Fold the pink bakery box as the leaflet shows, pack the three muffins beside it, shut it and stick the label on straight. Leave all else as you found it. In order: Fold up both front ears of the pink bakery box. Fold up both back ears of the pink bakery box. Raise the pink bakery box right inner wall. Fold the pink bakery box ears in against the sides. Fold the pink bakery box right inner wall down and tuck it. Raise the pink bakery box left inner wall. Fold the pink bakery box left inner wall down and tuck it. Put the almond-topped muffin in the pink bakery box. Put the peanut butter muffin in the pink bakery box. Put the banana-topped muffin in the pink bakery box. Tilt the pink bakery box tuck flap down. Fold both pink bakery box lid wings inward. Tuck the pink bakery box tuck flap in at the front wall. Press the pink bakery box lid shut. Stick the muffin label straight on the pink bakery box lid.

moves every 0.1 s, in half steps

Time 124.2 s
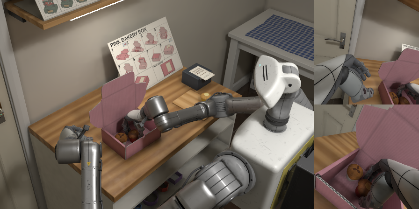C538 R485783554500600500424499565050t513517634i526582635m507583635r489546560e583757574 L442748513547564560579500439029t515472634i526426635m507426635r490457571e470750389

Rt499493500i500510500m500509500r500497507
Rr500498508
Rr500499506
Rr500500504
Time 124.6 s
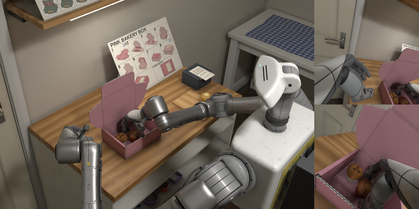C538 R485783554500600500424499565063t512511634i526590635m507591635r489543569e583757574 L442748513547564560579500439029t515472634i526426635m507426635r490457571e470750389

R503484500e493488505
R503458500r500500501e485476509
R510428503t500497500i500503500m500503500e484468513
R522402508t499495500i500506500m500506500e486460520
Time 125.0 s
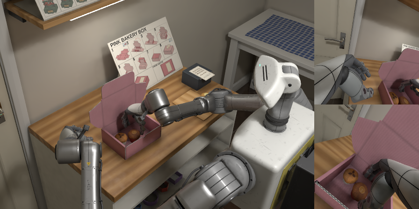C538 R487772555499600500424499565067t512509634i526592635m507592635r489543571e581753576 L442748513547564560579500439029t515472634i526426635m507426635r490457571e470750389

R547406525t499495500e510464532
R578434550e552480544
R599464568500500500500e585492551
R607482571502500501500
